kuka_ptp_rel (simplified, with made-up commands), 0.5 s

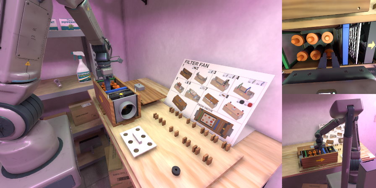R joints 20 22 61 122 -26 49 59, 397 209 144, 1 0 -100, -3 -100 0, 15. Torso joints 591. Base. Camera 210 -458 416, 46 78 -42, 85 -53 -4

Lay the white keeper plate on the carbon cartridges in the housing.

PTP_REL {A1 0.65, A2 -0.42, A3 0.60, A4 -0.36, A5 0.81, A6 0.70, A7 -0.72}
GRIP(31.9)
